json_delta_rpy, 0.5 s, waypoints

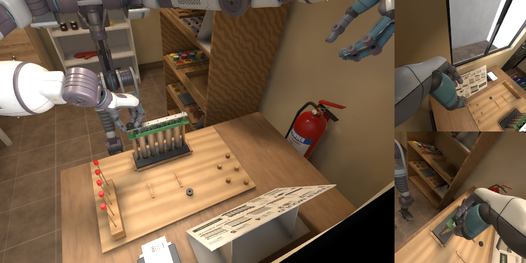R 511 12 246, 1 0 -100, -33 94 0, 24, tips 21 33 153, 34 78 154, 9 78 155. L 809 542 596, -26 -47 -85, -96 21 18, 42, tips 22 -27 153, 30 -89 155, 6 -89 154. Base. Camera 1145 -17 807, -63 32 -71, 41 91 4

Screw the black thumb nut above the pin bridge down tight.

{"right": {"position": {"x": 0.1, "y": -0.5, "z": -0.3}, "rotation": {"roll": 0.1, "pitch": 0.0, "yaw": -38.2}, "grip": 0.04, "thumb": {"thumb_x": 2.3, "thumb_y": 20.3, "thumb_z": -5.4}, "index": {"index_x": -1.2, "index_y": -6.1, "index_z": -2.3}, "middle": {"middle_x": -1.0, "middle_y": -8.7, "middle_z": -3.9}}, "left": {"position": {"x": -0.1, "y": -0.7, "z": 0.3}, "thumb": {"thumb_x": 0.2, "thumb_y": 0.2, "thumb_z": 0.0}, "index": {"index_x": -0.1, "index_y": 0.5, "index_z": 0.3}, "middle": {"middle_x": 0.0, "middle_y": -0.7, "middle_z": 0.7}}, "base": {"forward": 0.1, "left": 0.0, "turn_left": 0.0}}
